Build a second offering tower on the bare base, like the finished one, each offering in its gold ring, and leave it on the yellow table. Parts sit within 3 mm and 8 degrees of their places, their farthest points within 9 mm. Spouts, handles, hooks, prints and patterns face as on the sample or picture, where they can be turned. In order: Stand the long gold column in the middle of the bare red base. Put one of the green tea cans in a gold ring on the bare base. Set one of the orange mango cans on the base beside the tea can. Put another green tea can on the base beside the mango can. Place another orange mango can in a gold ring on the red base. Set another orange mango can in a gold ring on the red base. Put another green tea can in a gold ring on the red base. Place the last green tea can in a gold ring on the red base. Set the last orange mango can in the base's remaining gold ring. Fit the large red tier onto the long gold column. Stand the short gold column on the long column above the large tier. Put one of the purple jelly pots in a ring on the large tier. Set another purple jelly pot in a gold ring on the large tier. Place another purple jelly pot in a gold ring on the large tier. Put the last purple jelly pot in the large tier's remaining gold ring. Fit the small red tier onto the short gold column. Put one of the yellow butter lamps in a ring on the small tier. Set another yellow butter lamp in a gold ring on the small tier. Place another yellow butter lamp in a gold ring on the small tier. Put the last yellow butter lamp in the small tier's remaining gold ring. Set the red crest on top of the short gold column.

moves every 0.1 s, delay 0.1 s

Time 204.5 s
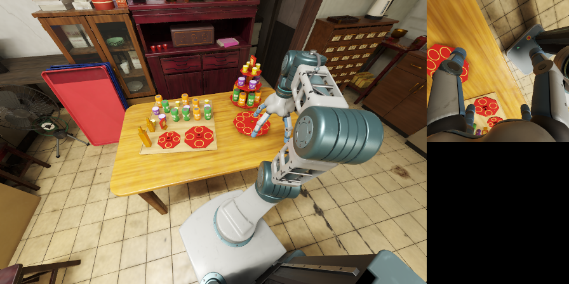C551 R563615365500600500415500448160t500407658i593500658m500593658r407500658e553550293

hold
R500497500
R500490500e500491500
R500482500e500482500
R500477500e500477500
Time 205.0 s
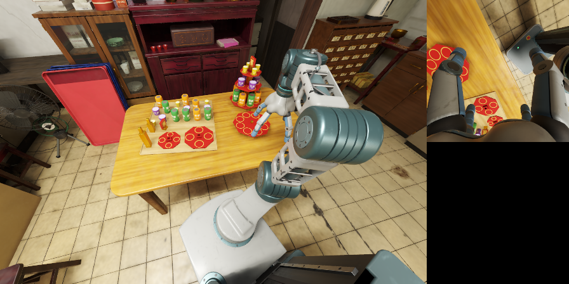C551 R563614365500600500415500448160t500407658i593500658m500593658r407500658e553551293

R500476500e500478500
R500479500e500479500
R500487500e500482500
hold
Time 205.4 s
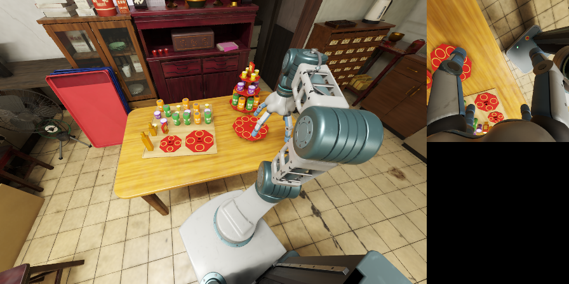C551 R564614365500600500415500448160t500407658i593500658m500593658r407500658e553551293

hold
hold
hold
hold
hold
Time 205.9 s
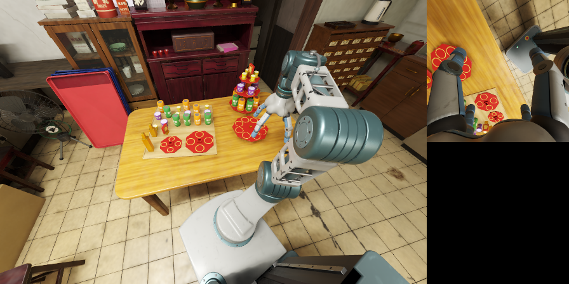C551 R564615365500600500415500448160t500407658i593500658m500593658r407500658e553550293

B506500496
B516500489
B528499479
B539499471
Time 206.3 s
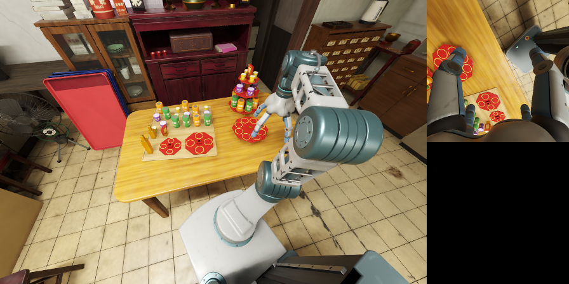C551 R563615365500600500415500448160t500407658i593500658m500593658r407500658e553550292

B549498465
B556498461
B561498457
B563497456
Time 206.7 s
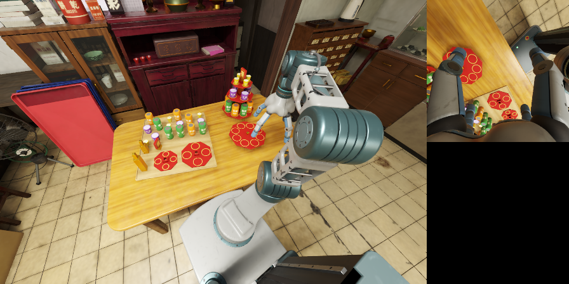C551 R564615365500600500415500448160t500407658i593500658m500593658r407500658e554550291

R500500500 B563497455
B561497458
B556498463
B549498467
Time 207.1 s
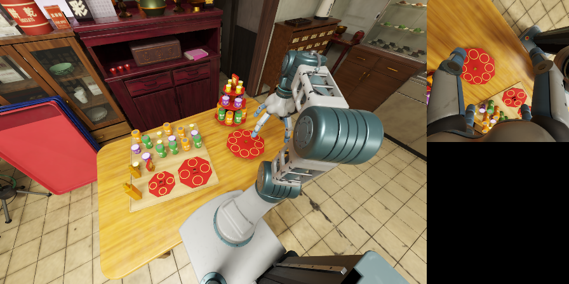C551 R564615364500600500415500448160t500407658i593500658m500593658r407500658e554550291

B540499473
B529499480
B517499488
hold
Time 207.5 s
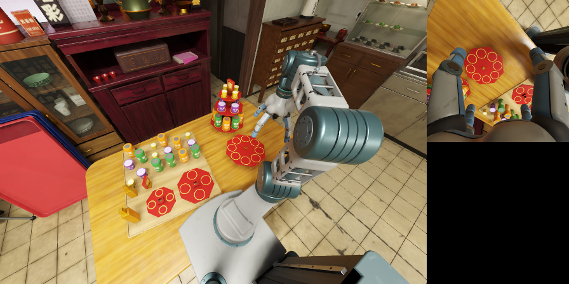C551 R564615364500600500414500448160t500407658i593500658m500593658r407500658e554550292

hold
hold
hold
R498497501 B500500500
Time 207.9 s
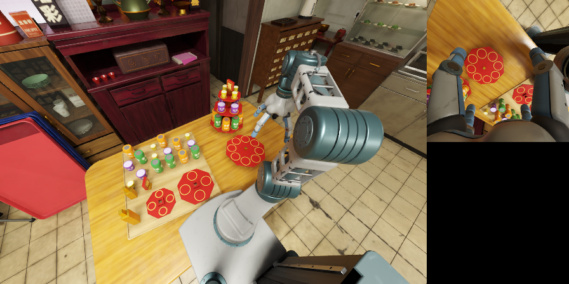C551 R564615365500600500415500448160t500407658i593500658m500593658r407500658e553550293

R495493500
R485491501
R474491502t500506500i494500500m500494500r506500500
R460494503t500512500i488500500m500488500r512500500
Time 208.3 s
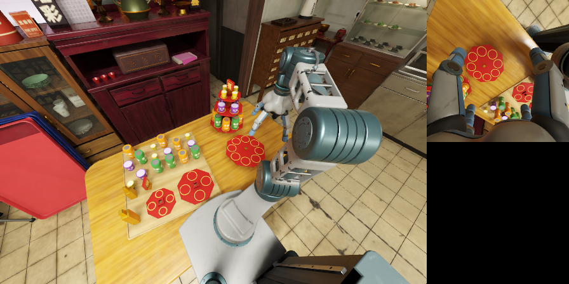C551 R559612365500600500414500448160t500407658i593500658m500593658r407500658e552550293

R450497502t500511500i489500500m500489500r511500500
R445501501t500511499i489500499m500489499r511500499
R445503500t500511500i489500500m500489500r511500500
R445505498500501500500t500511500i489500500m500489500r511500500
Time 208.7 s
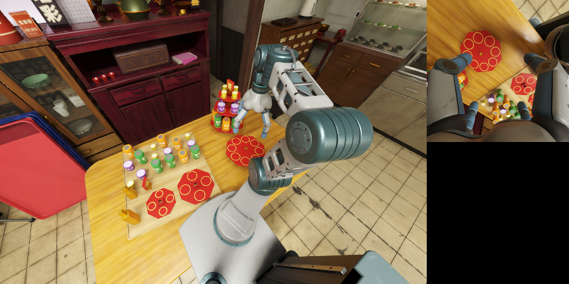C551 R539611365500600500414500448138t500422657i579500658m500579658r421500658e551551294

R445505496t500512500i488500500m500489500r511500500
R445506494500501501500t500511500i489500500m500489500r511500500
R446507492t500512500i489500500m500489500r511500500
R446508490500501501500t500512500i489500500m500489500r511500500
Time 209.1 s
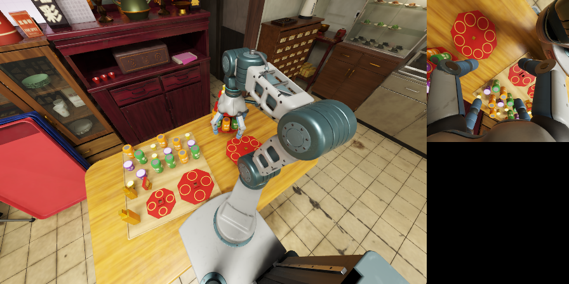C551 R516613363500600500414500450110t500437658i565500658m500566658r434500658e549551298

R446508488t500512500i489500500m500489500r511500500
R447508486499501500500t500512500i488500500m500488500r512500500
R448508485t500512500i488500500m500488500r512500500
R449509483500501501500t500512500i488500500m500488500r512500500
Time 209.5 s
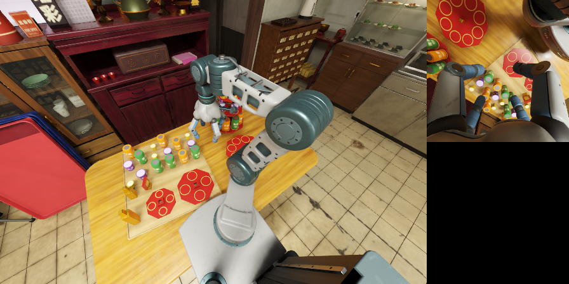C551 R493617358501600500413501451082t500452658i552500658m500553658r447500658e544551305

R449510480500501501500t500513500i487500500m500487500r513500500
R450510477500501501500t500506500i487500500m500487500r513500500
R451509476500501501500t500506500i493500500m500492500r508500500
R453509474500501501500i494500500m500494500r506500500
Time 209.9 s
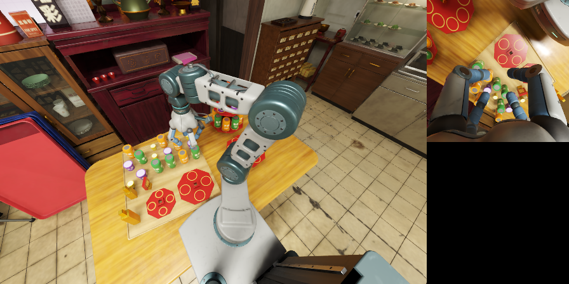C551 R472621349501600500412501452054t500465658i537500658m500538658r462500658e535551311

R454510472t500504499i495500498m500495498r505500498
R455511470499501501500t500508497i487500496m500488496r512500496
R455511468t500499500i498500500m500498500r502500500
R457511467500501500500t500498501
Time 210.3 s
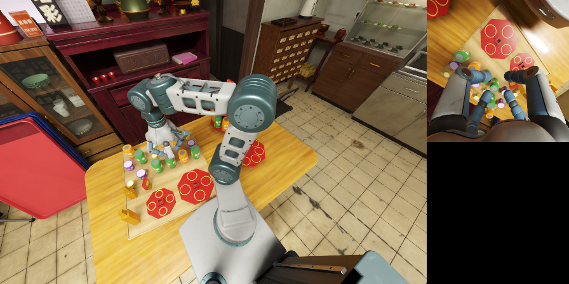C551 R453625336500600500411500454039t500471656i529500656m500529656r471500656e522550315

R459512465500501500500m500504502r496500502
R461512464500501501500
R462512463500501501500
R463514461500501501500i501500500e463501497
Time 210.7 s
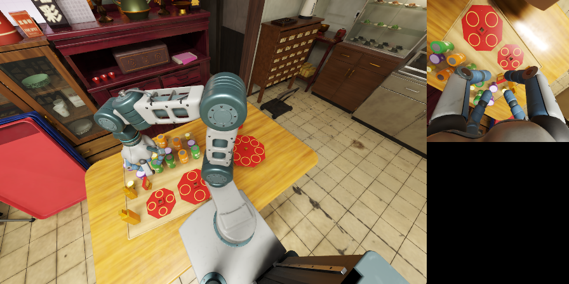C551 R433631319501600501410501455045t500468658i532500657m500532658r468500658e503549315

R464515460499501501500
R467516460499501501500
R468517459
R470520458
